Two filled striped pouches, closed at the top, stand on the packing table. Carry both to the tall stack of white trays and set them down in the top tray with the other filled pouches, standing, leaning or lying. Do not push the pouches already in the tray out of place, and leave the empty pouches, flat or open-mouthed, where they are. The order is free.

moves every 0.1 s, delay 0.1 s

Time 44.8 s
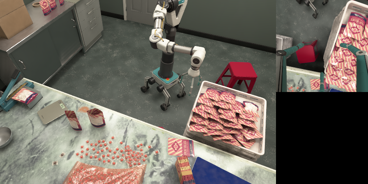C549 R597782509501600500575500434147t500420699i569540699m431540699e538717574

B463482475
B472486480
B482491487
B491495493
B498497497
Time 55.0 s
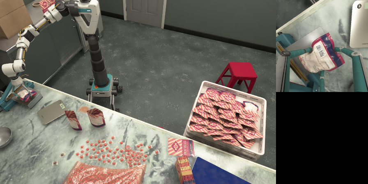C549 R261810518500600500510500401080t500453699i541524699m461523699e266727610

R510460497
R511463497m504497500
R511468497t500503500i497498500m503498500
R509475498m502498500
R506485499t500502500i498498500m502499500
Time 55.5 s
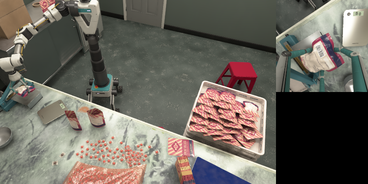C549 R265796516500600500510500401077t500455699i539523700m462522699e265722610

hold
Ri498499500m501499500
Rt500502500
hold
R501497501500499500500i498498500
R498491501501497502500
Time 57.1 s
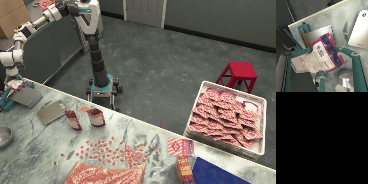C549 R258780516477597503533511406080t500454700i541524700m461523700e266716606

R495484502501494506500
hold
hold
hold
R501498501
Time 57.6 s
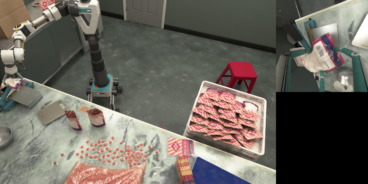C549 R255775516470595503539515409080t500454700i541524699m461523700e265713605

hold
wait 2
B500504502
B501510506
B502517510
B503524514
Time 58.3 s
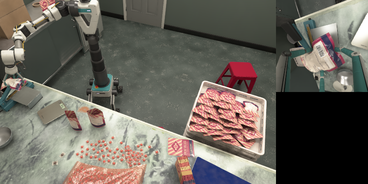C549 R257775515470595503540515409080t500454700i541524699m461523700e267713604

B504531518
B504537522
B505542525
B505547528
B505553531
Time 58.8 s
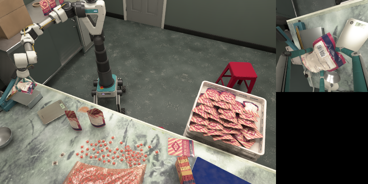C549 R285775504469595501546515412080t500454700i541524699m461523700e288713593

B505557534
B506562537
B507565540
B506569541
B506572543
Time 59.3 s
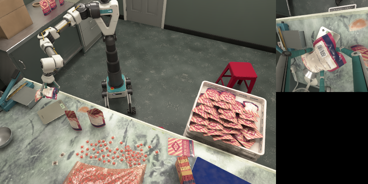C549 R336775488470595497556515419080t500454700i541524699m461523700e328713578

R500497502500500500500 B507574544
R501497502 B507575545
B507576546
B506577546
B507577546
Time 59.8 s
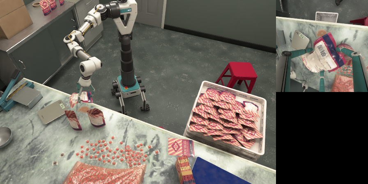C549 R404775478470595493568516429080t500454700i541524699m461523700e382713565

B507576545
B507575544
B506573543
B506570542
B506567540
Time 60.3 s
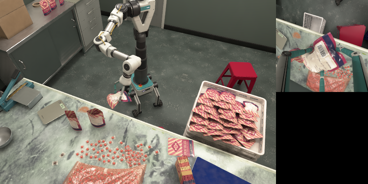C549 R473775479472595488579516441080t500454700i541524699m461523700e437713561

B506563538
B506559536
B505555533
B505550530
B504544526
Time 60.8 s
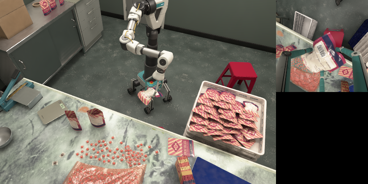C549 R530775488474595484586516452080t500454700i541524699m461523700e483713565

B504538523
B504533520
B503526516
B502520512
B501513508
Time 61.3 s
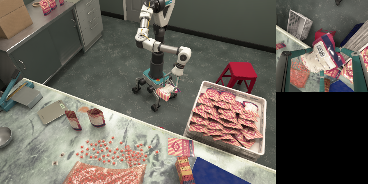C549 R563775497475595482590516459080t500454700i541524699m461523700e510713570

B501507504
B504503504
B511505510
B522510519
B532516529
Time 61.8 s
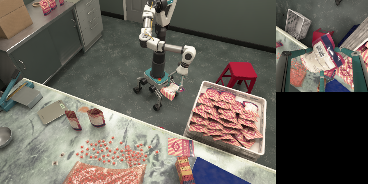C549 R571775498476595481591515461080t500454700i541524699m461523700e518713570

B541522537
B548526545
B554529551
B559531555
B561532557
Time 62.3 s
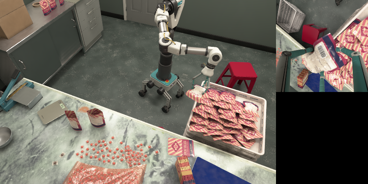C549 R623775493479595478595515474080t500454700i541524699m461523700e560713556

B562532558
B561531557
B558530555
B553528550
B546525544
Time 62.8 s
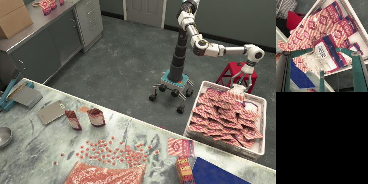C549 R698775498483595474599516494080t500454700i541524699m461523700e622713547

B539520537
B530515529
B520509519
B509504509
hold
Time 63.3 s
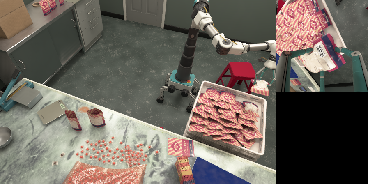C549 R741775509486595472599516506080t500454700i541524699m461523700e660713547

hold
hold
hold
hold
hold
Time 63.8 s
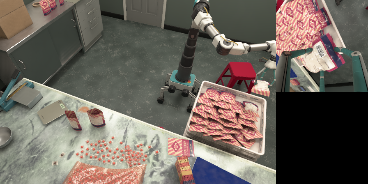C549 R742775508487595473599515507080t500454700i541524699m461523700e661713547

hold
hold
hold
hold
hold
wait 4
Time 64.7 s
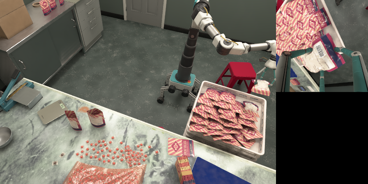C549 R742775509487595473599515507080t500454700i541524699m461523700e661713548

hold
hold
hold
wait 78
R497508499
R496519496
